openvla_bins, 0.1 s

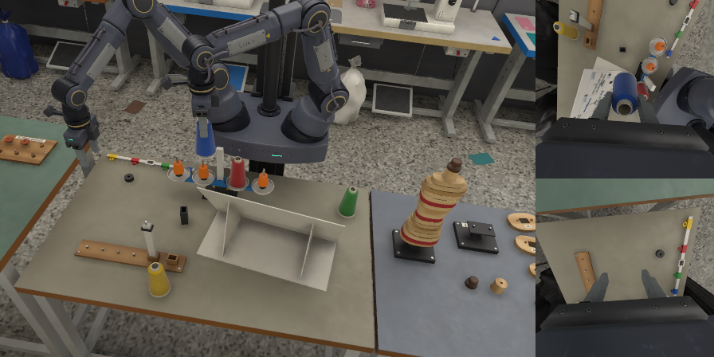R -543 -70 1255, -6 71 70, 15 -69 71, 60. L -178 -144 1149, -5 72 70, -7 -70 71, 44. Base. Camera 1099, 6 -71 -70

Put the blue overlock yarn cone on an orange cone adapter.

128 128 128 128 128 128 139 116 118 137 127 131 133 58 128 128 128
